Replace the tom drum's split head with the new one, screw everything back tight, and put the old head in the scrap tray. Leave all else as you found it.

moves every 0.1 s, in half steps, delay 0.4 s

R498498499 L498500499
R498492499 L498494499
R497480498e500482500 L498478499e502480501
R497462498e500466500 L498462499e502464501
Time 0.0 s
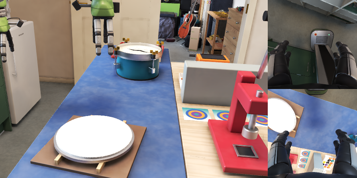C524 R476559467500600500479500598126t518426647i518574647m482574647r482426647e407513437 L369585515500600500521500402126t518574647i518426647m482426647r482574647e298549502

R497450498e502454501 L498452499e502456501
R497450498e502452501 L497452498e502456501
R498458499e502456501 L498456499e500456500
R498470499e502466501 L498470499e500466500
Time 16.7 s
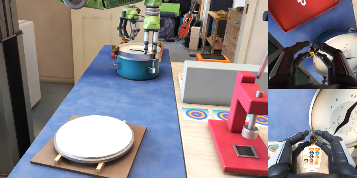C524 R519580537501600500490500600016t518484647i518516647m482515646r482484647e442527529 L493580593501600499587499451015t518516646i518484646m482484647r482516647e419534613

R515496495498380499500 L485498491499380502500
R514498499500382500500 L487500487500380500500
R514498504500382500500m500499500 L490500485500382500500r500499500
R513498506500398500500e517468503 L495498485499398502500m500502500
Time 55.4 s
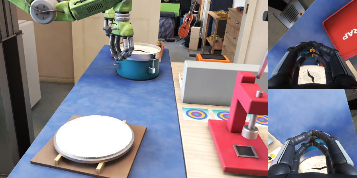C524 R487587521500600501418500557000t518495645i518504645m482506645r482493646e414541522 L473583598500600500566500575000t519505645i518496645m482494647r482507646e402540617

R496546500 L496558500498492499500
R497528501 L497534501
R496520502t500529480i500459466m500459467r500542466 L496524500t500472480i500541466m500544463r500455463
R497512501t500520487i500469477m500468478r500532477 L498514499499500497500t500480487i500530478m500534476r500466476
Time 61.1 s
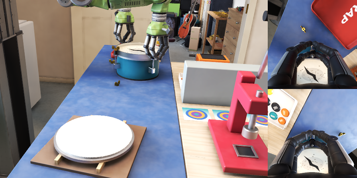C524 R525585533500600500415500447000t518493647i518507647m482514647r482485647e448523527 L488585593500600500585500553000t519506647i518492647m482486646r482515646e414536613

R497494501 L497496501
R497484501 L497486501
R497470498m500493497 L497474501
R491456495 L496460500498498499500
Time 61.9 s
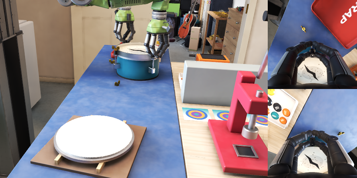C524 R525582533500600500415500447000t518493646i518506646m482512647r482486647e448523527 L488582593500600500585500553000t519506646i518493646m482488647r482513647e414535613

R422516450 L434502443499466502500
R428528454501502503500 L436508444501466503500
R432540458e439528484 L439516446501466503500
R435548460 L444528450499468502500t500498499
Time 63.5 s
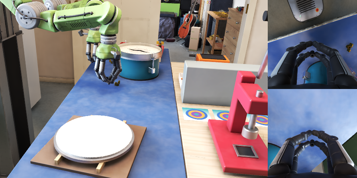C524 R476604501500600500414500449000t518493646i518506646m482512647r482486647e401546518 L456605564500600500537500593000t519506646i518493646m482488647r482513647e398552613

R499504502t500492500i500509500m500504499r500498499 L499506502t500510500i500491500m500497499r500502499
Rt500489501i500513501m500506500r500495500 Lt500512501i500488501m500494500r500505500
R497500501i500511501m500506500r500495500 Li500489501m500494500r500506500
Rm500504500 Li500494500r500504500
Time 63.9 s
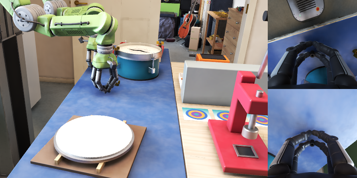C524 R474612500499600500414500449000t518493646i518506646m482512647r482486647e399548518 L456612564500600500537500593000t519506646i518493646m482488647r482513647e397553614

Li500498500m500498500
hold
L497498501
R499496502t500503500i500497500m500497500r500503500 L497494501t500497500i500503500m500503500r500497500
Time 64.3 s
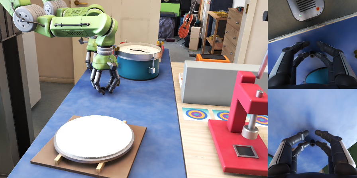C524 R474613500500600500414500449018t518482647i518517647m482517647r482482647e399549518 L456613564500600500537500593019t519518647i518483647m482483647r482517647e397553614

R499488502t500504498i500494498m500495498r500506498 L497484501t500496499i500504499m500504499r500495499
R499478502499502497500t500501500i500499500m500499500r500501500 L499468502t500499500i500501500m500501500r500499500
R498464503499508497500t500501500i500498500m500499500r500502500 L498444503500506500500t500498500i500501500m500501500r500499500
R497450510500520500500t500503499i500496499m500497499r500504499 L501420505502516501500t500497499i500504499m500504499r500496499
R496440526500542500500t500499500i500499500m500501500r500501500 L510402506502526501500t500499500i500499500m500499500r500501500
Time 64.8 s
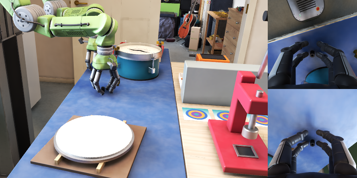C524 R474613500499600500414500449019t518483647i518518647m482518647r482482647e399549518 L456612564500600500537500593020t519518647i518482646m482482646r482518647e397553614

R498436541500560500500t500499500i500501500m500500501r500499500 L523398509502534501500i500500501m500500501r500500501
R499434551502572501500t500499501r500498501 L542402516502550501500i500499501m500499501r500501501
R499436556502578501500 L566418522502568501500
R499436560502580501500 L591446527502586501500
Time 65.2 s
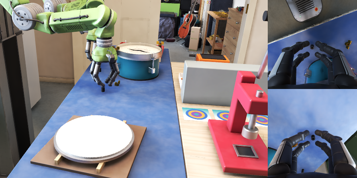C524 R474604501501600500409501459012t518486646i518514646m482515646r482486646e398547518 L457598565500600500544500590014t519514646i518485646m482485646r482515646e397551613

R500436561502578501500 L608470531500600500500
R501440559502574501500 L615482530500606500500
R501444559502572501500 L616486529501608498500
R500454558502570501500 L615488526499606497500
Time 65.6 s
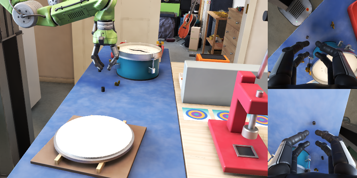C524 R473590512501600500401501512015t518484647i518515646m482516647r482484647e398545520 L468579568500600500578500563016t519515647i518484647m482484647r482516647e405540610

R499464556502566501500 L611488521498604496500
R501476552502560501500 L605488517498600496500
R503488549502554501500 L595490513499592497500
R502494543502550501500 L585490510499584497500
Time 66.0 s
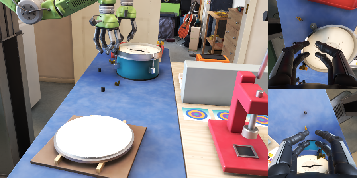C524 R474577525502600499422502563015t518484647i518515646m482516647r482484647e400542522 L493576575498600501599502490016t519515647i518484647m482484647r482516647e422529605

R502498539502546501500 L577492507498576496500
R501498536502540501500 L567494506498566496500
R502498532502534501500 L556496504499558495500e551472493
R501498526501530498500e509496505 L547498503499550495500e543486495
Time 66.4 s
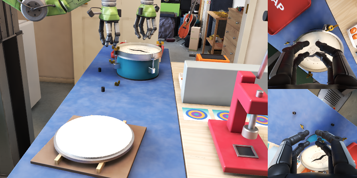C524 R475573536501600499457501590015t518484647i518515646m482516647r482484647e403539525 L515574578498600501568502427016t519515647i518484647m482484647r482516647e441518603

R500500523501526498500e502496504 L538500502499544497500e540486496
R499498518500520500500 L529498502499534497500
R499498513500514500500 L522498499499524497500
R499498509500510500500 L514498499499516497500
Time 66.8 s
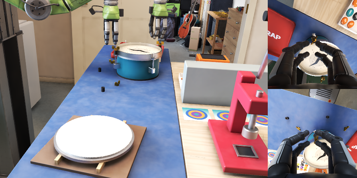C524 R476573543500600500484500599015t518484647i518515646m482516647r482484647e405538527 L530573580499600500527501404016t519515647i518484647m482484647r482516647e455509601

R500498504502506501500 L506498501498510499500
L501498503
L499498502501502498500
hold
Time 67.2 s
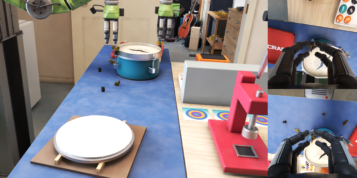C524 R476573547501600499498501600015t518484647i518515646m482516647r482484647e406538528 L536573580500600500504500400016t519515647i518484647m482484647r482516647e461505600

hold
R497500501
hold
hold
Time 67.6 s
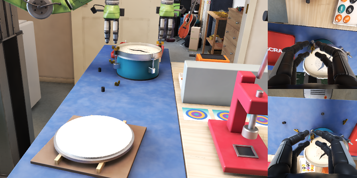C524 R476573547500600500500500600015t518484647i518515646m482516647r482484647e406538528 L537573580500600500500500400016t519515647i518484647m482484647r482516647e463503600

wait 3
L495498501
hold
hold
R498506499498494499500 L496506502500492500500
R498516496498488499500e502504501 L496514502499486502500e504514500
R499524497500488500500e498500499 L496522502499486502500e503522502
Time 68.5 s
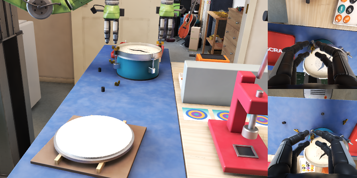C524 R476573547500600500500500600015t518484647i518515646m482516647r482484647e406538528 L537573580500600500500500400016t519515647i518484647m482484647r482516647e462504600

R498526499500492500500e498496499 L497526501498490499500e502518501
R498524499e498496499 L497524501e503510499
R496518500501494498500 L496518502500494500500
R496510495501468498500e501514498 L494508506500468500500e505496499
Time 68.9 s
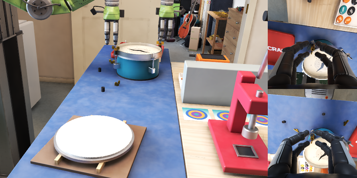C524 R476575547500600499495501600015t518484647i518515646m482516647r482484647e406538528 L537575580499600500506500400016t519515647i518484647m482484647r482516647e463505600

R499502490500440500500 L492502509500440500500
R502498489500428500500 L493498512501428498500
R503498490500426500500 L490498513501426498500e491528506
R505498491500426500500 L488498512500426500500e490526508
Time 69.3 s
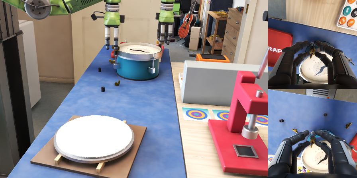C524 R476580547500600500490500600015t518484647i518515646m482516647r482484647e404538528 L537580580499600500511500401016t519515647i518484647m482484647r482516647e463508600

R505498491498426499500 L489498510500428500500e494520506
R506498494498426499500 L489498507500428500500
R508500495500426500500 L487500506500426500500
R509500496500426500500r500502499 L485500505500424500500m500503499r500498499
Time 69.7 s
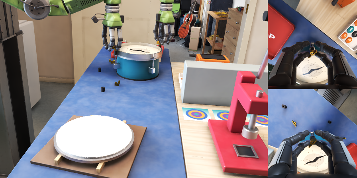C524 R477581544500600500444500583015t518484647i518515646m482516647r482484647e404538527 L536581582500600500557500418016t519515647i518484647m482484647r482516647e461512602

R508500498500426500500m500498499 L485500505501422503500
R507500500500436500500r500502499 L483498501501408503500m500503499
R507498500498448499500 L482498499500394500500r500498499
R504496500499452497500r500502499 L482498496500390500500
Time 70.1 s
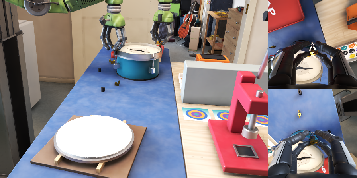C524 R479581543500600500409500542015t518484647i518515646m482517647r482483647e405534527 L534580584500600500592499460016t519515647i518484647m482482647r482517647e459517603

R503496502501454498500r500502500 L481496493500388500500
R503498502500454500500m500498499 L485498491502388501500
R505498503500454500500 L487498487499388502500r500498500
R504498505500454500500r500503499 L489496487499388502500
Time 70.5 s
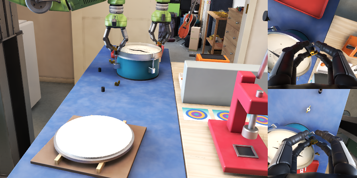C524 R481581542500600500400500495015t518484647i518515646m482517647r482484646e407532527 L532581584500600500596500526016t519515647i518484647m482484647r482516647e456522603

R502496504500466500500 L493496489500404500500
R493492500500522500500 L496490500500484500500
R483486497501584498500m500498500 L498486511500570500500
R478482498501614498500 L504482516500610500500
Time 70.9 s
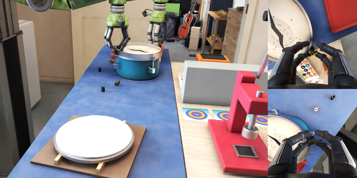C524 R483581543500600500408500461015t518484647i518515646m482516646r482484647e408530527 L529580582500600500545500589016t519515647i518484647m482484647r482516646e454525602

R478482501500620500500m500500501r500499500 L506480518500618500500m500499500r500501500
R481484505499618502500m500501500 L511480513500620500500
R483486508499618502500m500501500 L514486511500620500500
R486490512500618500500e501510503 L516490505498620499500
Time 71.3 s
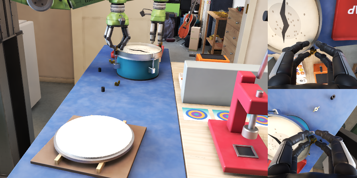C524 R482579543500600500403500475015t518484647i518515646m482515646r482486646e407531527 L529579581500600500532500595016t519515647i518484647m482485646r482515647e454525602

R489494514502620501500e502506504 L515492502498620499500
R491496515502620501500e502498504 L515494498499620497500e510480499
R494498517500618500500e502498504 L513496494501618498500e519474493
R497498520500620500500e509500505 L511498490500618500500e520464491
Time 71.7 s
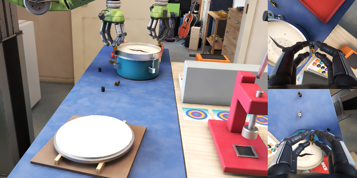C524 R478575543501600499420501560015t518484647i518515646m482515646r482485646e405534527 L531576584499600500594501535016t519515647i518484647m482484646r482516647e457520603

R501498517501620498500e513502506 L510496487498618499500e517462492
R507500516501620498500 L505500484498620499500e511468490
R508500514503618499500 L503498483499620497500e508470491
R512500512503618499500e514512504 L498500485499620497500e505484491
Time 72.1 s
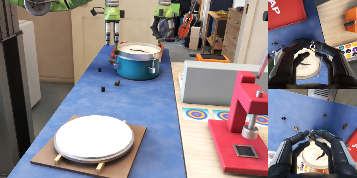C524 R476575547500600499497501600015t518484647i518515646m482516647r482485646e404535528 L535575584499600500586501448016t519515647i518484647m482484646r482516647e460514603

R514506508500612500500e514488504 L495504485498610499500e502500492
R507520504500570500500 L493520489500568500500
R499532502501518498500 L495532497500518500500
R490524497501454498500 L497524510500454500500
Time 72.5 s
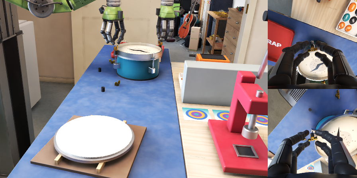C524 R478575550501600500576500565015t518484647i518515646m482516647r482485646e407537529 L537575580499600500514500401016t519515647i518484647m482484646r482516647e463507600

R485508493500406500500 L500504516501404498500
R483498490500384500500 L496498518500384500500
R484498488500380500500 L491498518500382500500
R489498484500382500500r500501500 L487498518501382498500m500501500
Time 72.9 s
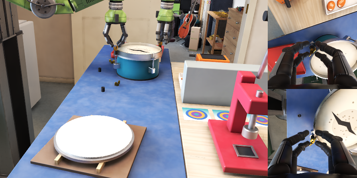C524 R480579551500600500598500519015t518484647i518515646m482516647r482485646e408538530 L537579578499600500463500407016t519515647i518484647m482484646r482516647e463507599

R493498481498382499500 L483498516500380500500
R497498482498380499500 L481498512500380500500m500501500
R501498482497380501500 L481498507502382501500
R505498484497380501500r500501500 L481498505502380501500m500501500r500498499
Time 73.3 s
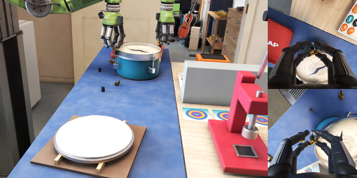C524 R477580550500600500555500583015t518484647i518515646m482516647r482484646e404536528 L537580582499600500540500408016t519515647i518484647m482483646r482516647e462512601

R508498486500380500500e508488498 L478498501500380500500
R512498488500380500500m500499500e513498498 L480498497500382500500e494516499
R512498491500382500500e516500500 L483498494499382502500e491510499
R514498497498382499500e518494501 L483498490499382502500r500498500e493510496
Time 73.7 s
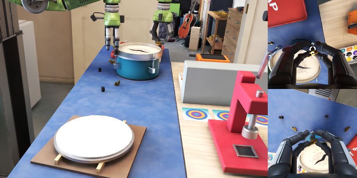C524 R477580545500600500470500595015t518484647i518515646m482516647r482484647e402532527 L534580584500600500596500473016t519515647i518484647m482484647r482517647e459519603

R516498500498380499500r500501500 L484498488502380501500m500502500r500497500e497512493
R514498504500380500500m500498499e518494504 L489498487502380501500e501502494
R511498505500396500500 L492498486500396500500
R499494502498480499500 L497494498500480500500m500502499r500498499
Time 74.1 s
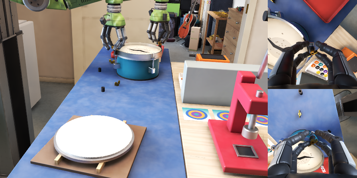C524 R479580543500600500407500537015t518484647i518515646m482517647r482484647e404530527 L530580583500600499581500558016t519515647i518484647m482484647r482517647e455524603

R487486499499568497500 L499488513499568502500
R480482497501610498500m500499500 L503482518499610502500r500499499
R478482501502620501500 L505480515498620499500m500499500r500501500
R481484505500620500500m500501500r500499500e495508501 L511480513498620499500
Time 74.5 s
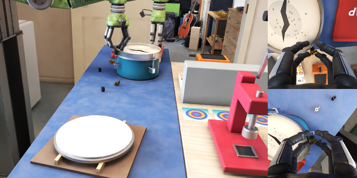C524 R483580543500600500411500454015t518484647i518515646m482516647r482484647e408528527 L528580580500600500510500600016t519515647i518484647m482484647r482515647e454526601

R483486508500620500500m500501500e496504502 L514484511500620500500e514478504
R486490512502618501500 L516488505501620498500
R487496513502618501500 L513494501501618498500
R492494516500620500500e504510505 L515492498498618499500
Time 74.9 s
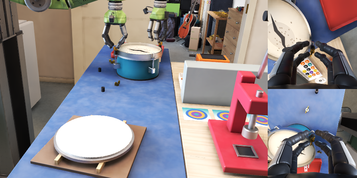C524 R480577543501600500402501520015t518484647i518515646m482515646r482485647e405531527 L529577583500600499569501572016t519515647i518484647m482485646r482514646e455523603

R493498519500618500500e506502506 L513498494498620499500
R497498520502618501500e510502506 L511498490498620499500
R501500517502618501500e513504506 L509498489501618498500
R505498515500620500500e516502508 L507496485499618497500
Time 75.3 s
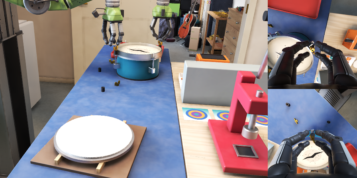C524 R477575545501600500454500589015t518484647i518515646m482516646r482484647e404534527 L533575584500600500600500491016t519515647i518484647m482484647r482515646e458518603

R508500514500620500500e515500507 L503498483498620499500e508480491
R513502510501620498500e519502507 L499500483498620499500
R512506507501610498500e517506506 L493506484500610500500
R507518504501570498500 L495518490500568500500
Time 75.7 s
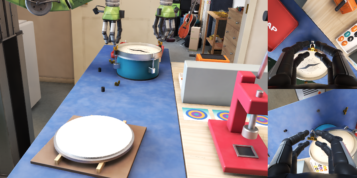C524 R477575549500600500540500592015t518484647i518515646m482516646r482484647e405534529 L536575582499600500555500417016t519515647i518484647m482484647r482515646e462510602

R501532503 L495532497498524499500
R498524499501504498500 L496522500499504497500
R497508501 L496506502
hold
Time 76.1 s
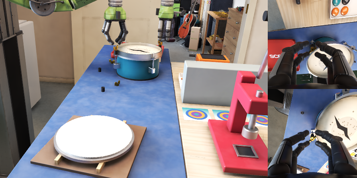C524 R480575551500600499596500528015t518484647i518515646m482516646r482484647e409535530 L537575578499600500472500404016t519515647i518484647m482484647r482515646e463507599

L495498501
R496498500500492500500 L495498501500492500500
R490498497499450502500 L498500508500450500500
R484498492499406502500 L500500516500406500500
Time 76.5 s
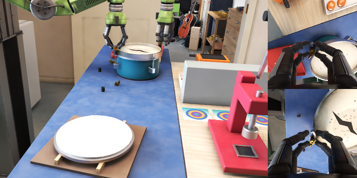C524 R480580551500600500598500517015t518484647i518515646m482516646r482484647e408538530 L537580578500600500461500408016t519515647i518484647m482484647r482515646e463508599

R482500491500384500500 L496498518500384500500
R484500488500380500500r500501500 L490498520500380500500r500501500
R488498486500380500500 L487498518500382500500
R492498483500382500500 L483498516500382500500
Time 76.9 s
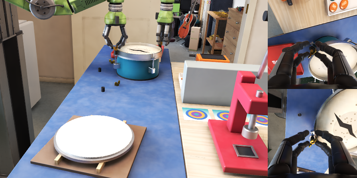C524 R479580551500600500595500532015t518484647i518515646m482516646r482484647e408538530 L537580579500600500476500403016t519515647i518484647m482484647r482515646e463509600

R497498482500382500500m500499500r500502499 L481498512500380500500m500501500
R499500483499380502500 L481498507500380500500r500499500
R503500483500380500500 L481498505501380503500
R508498486500380500500e507490500 L478498501501382503500
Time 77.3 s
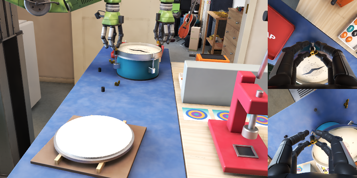C524 R476580549500600500535500594015t518484647i518515646m482516646r482483647e404534528 L536580582500600500559500419016t519515647i518484647m482484647r482516646e461514602

R512498488498380499500e514502499 L479498496502382501500e496512500
R512498491498380499500r500503499e516498500 L481498493500380500500r500498500e489514498
R515498495500380500500e515494502 L482498491500380500500e490514497
R514498499500380500500 L486500489500380500500e497514493
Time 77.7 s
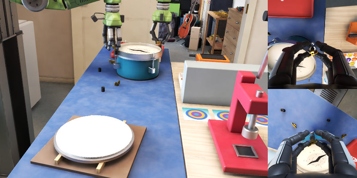C524 R477580545500600500450499586015t518484647i518515646m482516646r482483647e403530527 L533580584500600499600500496016t519515647i518484647m482484647r482517647e458521603

R514498504500382500500m500498500 L489500487501382503500
R513496506501396498500 L492496486499396502500r500498500
R501492503501478498500 L497492498500478500500
R487486499498568499500 L498486511500570500500
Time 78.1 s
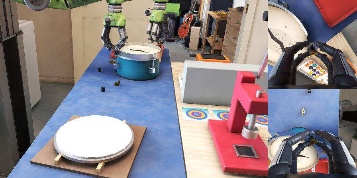C524 R480580542499600500401499515015t518484647i518515646m482516647r482484647e405529527 L529580582500600500566500575016t519515647i518484647m482484647r482517647e454525603

R478482498498612499500r500503500 L501482517500612500500r500499499
R478482501500620500500m500501500r500500501 L506480518500618500500r500501500
R481484505500620500500m500501500r500498501 L511482513500620500500
R483488508500618500500 L514484511498620499500
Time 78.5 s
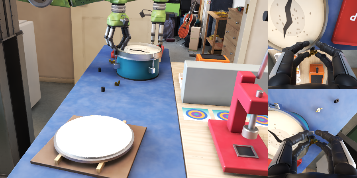C524 R483579543499600500410500457015t518484647i518515646m482516647r482484646e408527527 L528580580500600500513500599016t519515647i518484647m482484647r482515647e454526602

R487490511500618500500 L516488508498618499500r500501500
R487492513500620500500 L515492502500620500500
R490496517500620500500e506508506 L515494498501620498500
R493498519502618501500e506498506 L514496492499620497500e516470493
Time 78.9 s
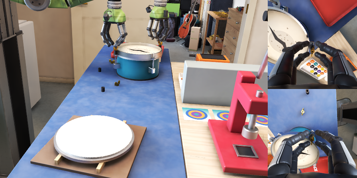C524 R479576543500600500409500541015t518484647i518515646m482515647r482486647e405530527 L530576583500600500584500555016t519515647i518484647m482485647r482515647e456522603

R499498518502618501500e510496506 L511498490498618499500e516474493
R501500517500620500500e511500505 L507500488500618500500
R507500516500620500500e516502508 L507496485499620497500
R511500513500618500500e521504508 L503498483499620497500
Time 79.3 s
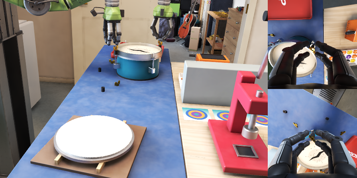C524 R476574546501600500475501597015t518484647i518515646m482516647r482484647e404534528 L534575584499600500595501469016t519515647i518484647m482485647r482516647e459515603

R512502512500618500500e521504508 L499502483498618499500
R511506509501612498500e517508506 L495506485500610500500
R507520504501570498500 L495520490500570500500
R500530500501518498500 L495530497498518499500
